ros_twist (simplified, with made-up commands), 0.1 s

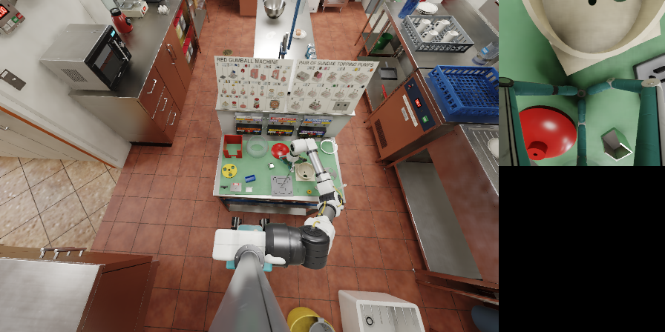R 554 -262 871, 0 0 -100, -62 79 0, 19, tips 0 -15 167, 14 8 167, -15 8 168. Base. Camera 34 -5 2024, 40 3 -92, 6 -100 0

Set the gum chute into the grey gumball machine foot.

twist: {linear: {x: 0.000, y: 0.000, z: 0.000}, angular: {x: 0.00, y: 0.00, z: 0.00}}
gripper: {position: 0.025}
thumb: {thumb_x: 0.000, thumb_y: 0.000, thumb_z: 0.000}
index: {index_x: 0.000, index_y: 0.000, index_z: 0.000}
middle: {middle_x: 0.000, middle_y: 0.000, middle_z: 0.000}
cmd_vel: {linear: {x: 0.000, y: 0.000}, angular: {z: 0.00}}
